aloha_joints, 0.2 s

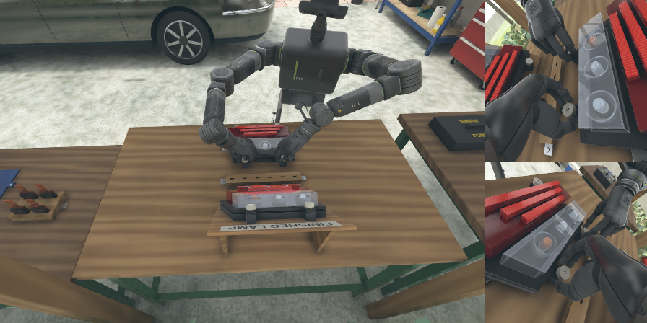R joints 101 28 -90 41 130 -99 -99, 596 -215 48, -2 5 -100, -43 90 5, 30, tips 15 25 124, 24 70 125, 6 70 125, -10 40 66, -21 40 59. L joints 122 16 -118 91 93 -32 28, 555 -58 47, 4 -4 -100, -63 78 -5, 30, tips 15 -25 124, 24 -69 126, 6 -69 125, -10 -40 66, -21 -39 59. Torso joints 176. Base. Camera 1199 -88 783, -62 -14 -77, -21 98 -1
[2.125, 0.279, -2.055, 1.595, 1.620, -0.556, 0.485, 0.31, 0.015, -0.025, 0.124, 0.024, -0.069, 0.126, 0.006, -0.069, 0.125, -0.010, -0.040, 0.066, -0.021, -0.039, 0.059, 1.765, 0.492, -1.570, 0.721, 2.263, -1.724, -1.729, 0.31, 0.015, 0.025, 0.124, 0.024, 0.070, 0.125, 0.006, 0.070, 0.125, -0.010, 0.040, 0.066, -0.021, 0.040, 0.059, 0.176, 0.000, 0.000, 0.000]

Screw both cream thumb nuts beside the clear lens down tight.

[2.127, 0.278, -2.053, 1.594, 1.621, -0.559, 0.488, 0.31, 0.014, -0.025, 0.124, 0.024, -0.069, 0.126, 0.006, -0.070, 0.125, -0.010, -0.040, 0.065, -0.021, -0.039, 0.059, 1.766, 0.493, -1.570, 0.723, 2.263, -1.724, -1.728, 0.31, 0.015, 0.025, 0.124, 0.024, 0.070, 0.125, 0.007, 0.070, 0.125, -0.010, 0.040, 0.066, -0.021, 0.040, 0.059, 0.176, 0.000, 0.000, 0.000]
